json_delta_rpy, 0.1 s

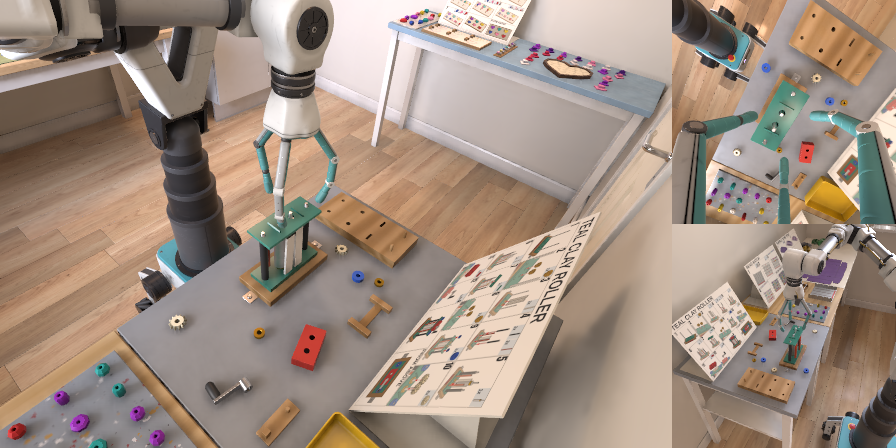R 483 -85 198, 1 -1 -100, 100 0 1, 90, tips 0 -52 200, 45 25 200, -44 26 200. Base. Camera 835 -450 637, -41 60 -69, 76 64 10

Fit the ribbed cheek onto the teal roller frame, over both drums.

{"arm": {"position": {"x": 0.6, "y": -0.5, "z": -0.5}, "rotation": {"roll": -0.1, "pitch": -1.0, "yaw": 0.0}, "grip": 0.50, "thumb": {"thumb_x": 0.0, "thumb_y": 2.5, "thumb_z": 0.0}, "index": {"index_x": -2.5, "index_y": -0.9, "index_z": 0.0}, "middle": {"middle_x": 1.8, "middle_y": -1.8, "middle_z": 0.0}}}
